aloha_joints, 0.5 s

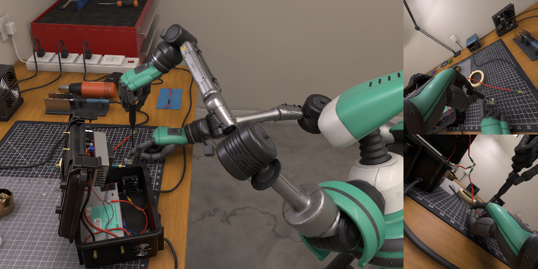R joints 132 -19 -92 52 -116 32 -137, 646 361 -7, 33 40 -86, 54 66 52, 0, tips 33 78 94, 29 110 121, 5 40 64, -10 37 59, -22 37 55. L joints -6 146 52 62 87 -97 72, 679 378 165, 7 8 -99, -48 -87 -10, 2, tips 16 -37 124, 15 -63 126, 7 -45 63, -10 -43 56, -22 -42 51. Torso joints 16. Camera -68 869 685, 58 -58 -56, -69 -72 3
[-0.101, 2.556, 0.914, 1.085, 1.520, -1.697, 1.249, 0.02, 0.016, -0.037, 0.124, 0.015, -0.063, 0.126, 0.007, -0.045, 0.063, -0.010, -0.043, 0.056, -0.022, -0.042, 0.051, 2.306, -0.338, -1.597, 0.911, -2.026, 0.565, -2.399, 0.00, 0.033, 0.078, 0.094, 0.029, 0.110, 0.121, 0.005, 0.040, 0.064, -0.010, 0.037, 0.059, -0.022, 0.037, 0.055, 0.016]

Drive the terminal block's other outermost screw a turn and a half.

[-0.104, 2.545, 0.911, 1.109, 1.518, -1.689, 1.266, 0.00, 0.016, -0.055, 0.116, 0.018, -0.044, 0.119, 0.007, -0.045, 0.064, -0.010, -0.042, 0.056, -0.021, -0.041, 0.052, 2.304, -0.345, -1.598, 0.899, -2.009, 0.573, -2.418, 0.00, 0.032, 0.078, 0.094, 0.028, 0.103, 0.124, 0.005, 0.040, 0.064, -0.010, 0.037, 0.059, -0.022, 0.037, 0.055, 0.016]
